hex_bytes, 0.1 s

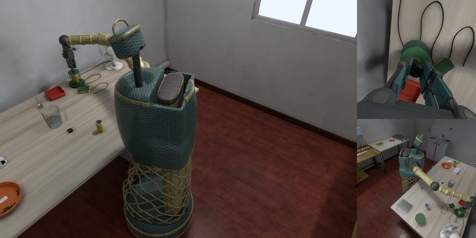R -914 1164 2049, 0 100 0, 73 1 -68, 29. Base. Camera 1350, 0 65 76, 100 0 0

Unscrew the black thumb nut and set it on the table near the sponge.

8488A680F802801729FFF800800800
